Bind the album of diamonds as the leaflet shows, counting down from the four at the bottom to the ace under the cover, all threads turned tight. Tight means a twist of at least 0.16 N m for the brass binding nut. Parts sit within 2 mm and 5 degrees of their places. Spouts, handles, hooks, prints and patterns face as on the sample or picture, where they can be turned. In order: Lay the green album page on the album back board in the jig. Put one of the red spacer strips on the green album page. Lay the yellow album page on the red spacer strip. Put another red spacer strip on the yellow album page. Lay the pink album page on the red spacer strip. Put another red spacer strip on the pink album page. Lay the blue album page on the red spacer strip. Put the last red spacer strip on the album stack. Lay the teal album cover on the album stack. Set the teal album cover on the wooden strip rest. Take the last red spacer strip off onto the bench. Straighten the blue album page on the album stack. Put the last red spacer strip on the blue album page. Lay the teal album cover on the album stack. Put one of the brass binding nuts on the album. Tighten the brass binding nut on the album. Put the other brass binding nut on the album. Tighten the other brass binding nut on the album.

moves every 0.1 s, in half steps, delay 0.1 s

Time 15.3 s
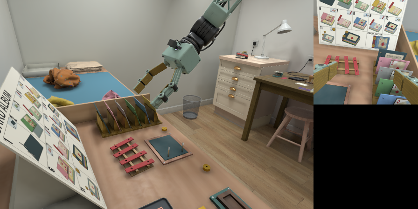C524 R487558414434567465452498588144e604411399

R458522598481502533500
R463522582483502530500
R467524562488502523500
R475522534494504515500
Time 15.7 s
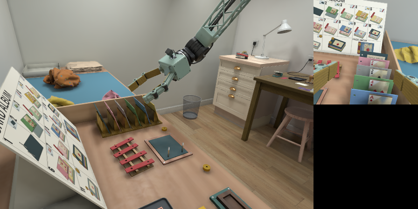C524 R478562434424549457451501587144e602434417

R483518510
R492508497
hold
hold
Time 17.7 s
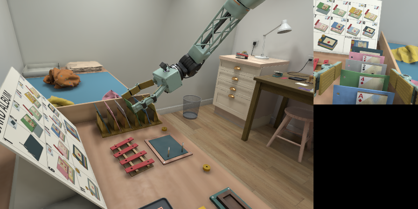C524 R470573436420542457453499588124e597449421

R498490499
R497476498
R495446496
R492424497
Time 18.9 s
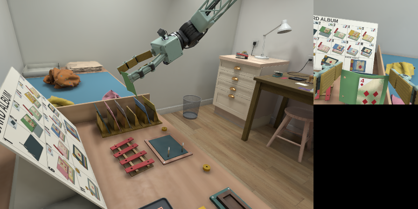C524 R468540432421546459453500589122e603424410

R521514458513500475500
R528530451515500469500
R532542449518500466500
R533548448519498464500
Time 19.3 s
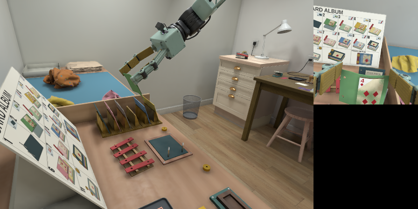C524 R472541424430561463453500588122e604414402

R533550448520498463500
R534550446520500463500
R534550446520500463500
R534548446520500463500
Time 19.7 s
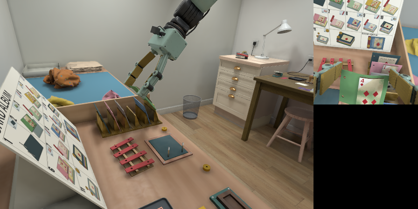C524 R479551414446579471453500588122e601408390

R533550445520500463500
R533550445520498463500
R534550446520498463500
R533550448521500461500
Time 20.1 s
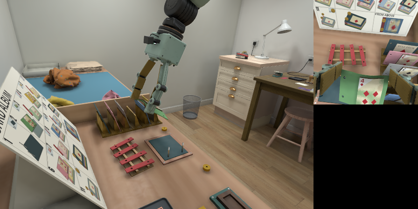C524 R487562401469594484453500588122e593407375

R534550446520500463500
R534550446520500463500
R535550449519500464500
R530548452519500467500
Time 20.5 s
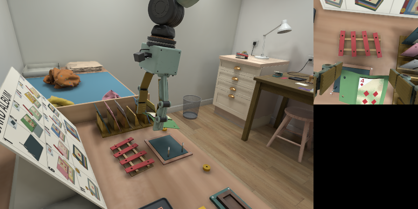C524 R493571392490599495453500588122e587411366

R523542465514500473500
R516534477510500483500
R510526490505500489500
R504516495
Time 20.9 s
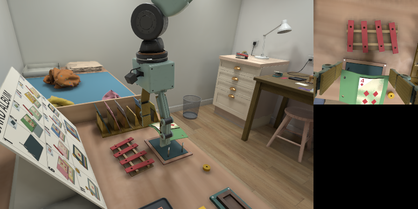C524 R497579384507600505453499588122e579419357

R500508497
hold
R500500500
hold
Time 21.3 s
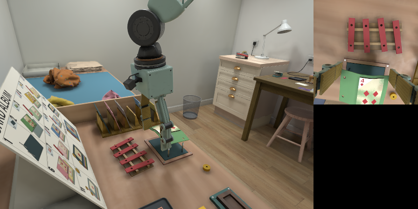C524 R498581384510599506453500588122e577421356

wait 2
R500504500
R500508500
R500514500500498500500
R501516498
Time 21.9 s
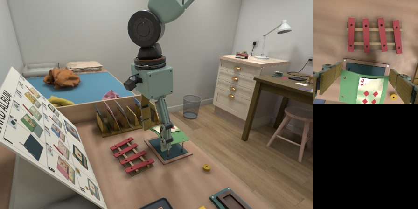C524 R498582384510599506453500588122e577421356

R503516500
R502514501
R500514500
R500516500
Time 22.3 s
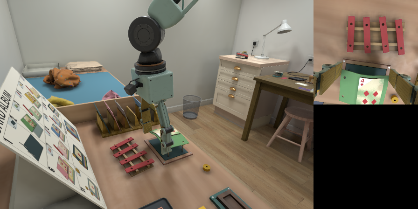C524 R498585384510599506452500588122e576423356

R500520500
R500524500
R500528500
R500526500
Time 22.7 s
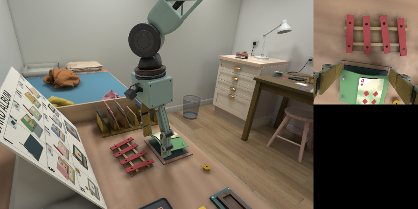C524 R498589384510599506452500588122e575426357

R500518500
R500512500
R500506500
hold
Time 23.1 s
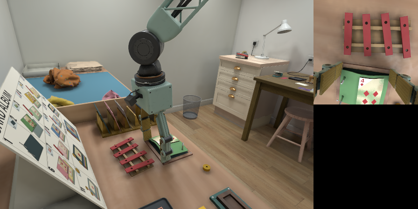C524 R498593384510599506452500588122e573428357

hold
hold
R500500500500500500515
hold
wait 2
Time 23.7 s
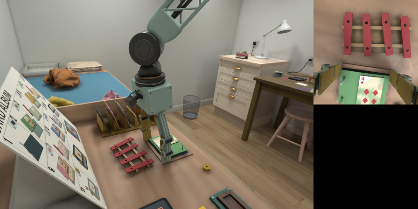C524 R498593384510599506452500588131e573428357

hold
hold
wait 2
R500488500
R500474500
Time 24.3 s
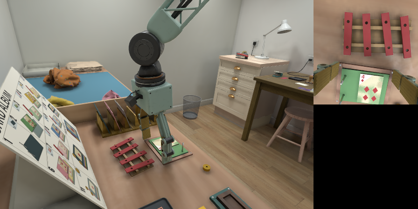C524 R498593384510599506452500588137e573428357

R500448500
R500430497499500502500
R496424492498500503500
R492436487495498506460
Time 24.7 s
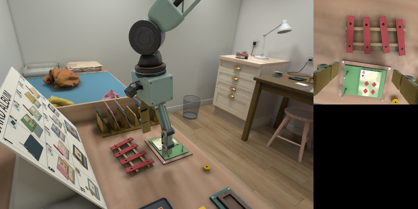C524 R498584384509599506452499588137e577422356

R485458477492498511460
R482472467488498516460
R476492455486498522500
R470510446483496527500
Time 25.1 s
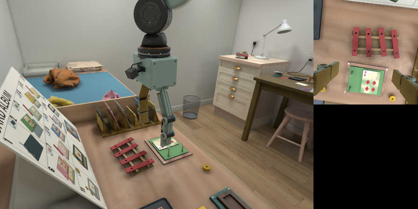C524 R496574379501600501451499587137e582413355

R468520442480496530460
R470526443479496532460
R472530450482496529460
R476532458484498525460
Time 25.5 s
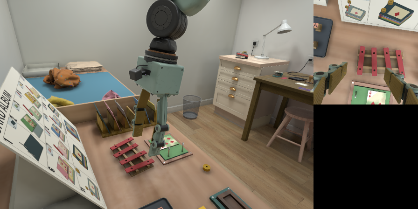C524 R489577367483598490448500586092e584410355

R482530474488498516460
R493526490493500510462
R498516499
hold
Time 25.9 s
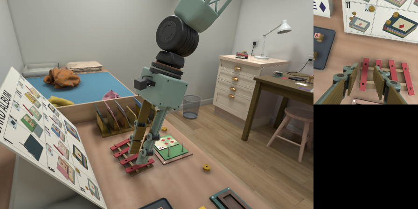C524 R486583362471594483447499585035e583412356

hold
hold
R500506500
R500514500498498499500
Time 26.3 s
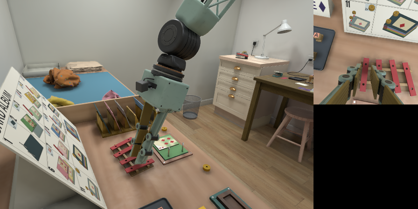C524 R486584362470594482448499585025e583413357

R500524500
R500528500
R501526498
R501516498
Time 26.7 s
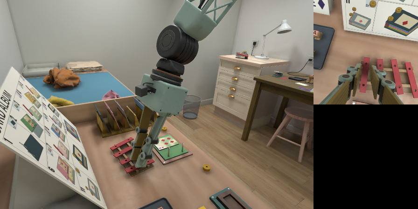C524 R486589362471594481447501585025e580417358

R500506500
hold
hold
R500500500500500500488
hold
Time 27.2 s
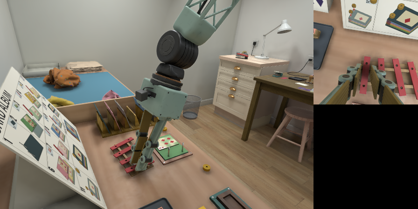C524 R486590362471594481447500585025e580417358

hold
hold
hold
hold
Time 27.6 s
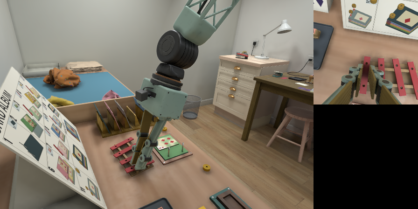C524 R486590362471594481447500585016e580417358

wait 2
R500482500
R502464501
R509444504
R522442511
R540452524500502500500
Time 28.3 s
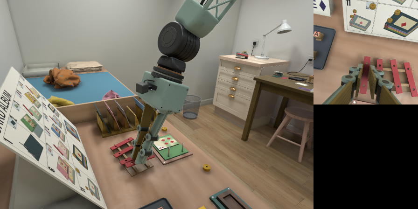C524 R487584362471594482447500585016e583413357

R559466535500504500500
R574486544500506497500
R586496548500506497500
R588502549500506497500
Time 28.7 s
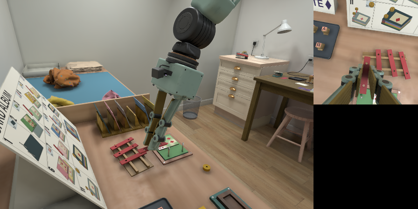C524 R499576370470594483450499587016e593401362

R580504546
R558508532500502497500
R536516521
R516518509
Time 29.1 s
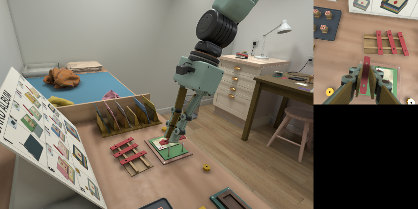C524 R513576377469593483452500588016e598398367

R506514502500500497500
hold
hold
hold
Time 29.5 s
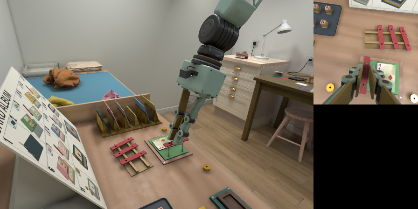C524 R515579378470594483452501588016e598399369

R500504500
R500508500
R500512500
R500514500
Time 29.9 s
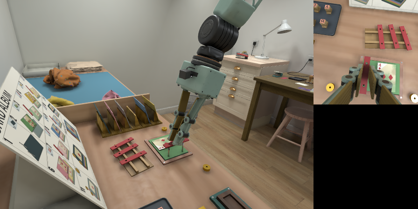C524 R515580378470594483452501588016e597400369

R500516500
R500518500
R500522500
R500526500
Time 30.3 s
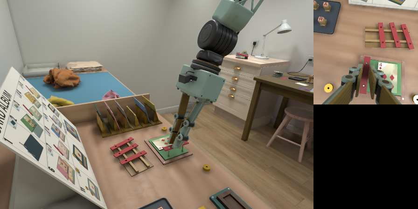C524 R515583378470594483452501588016e596402370

R500528500
R500526500
R500520500
R500514500
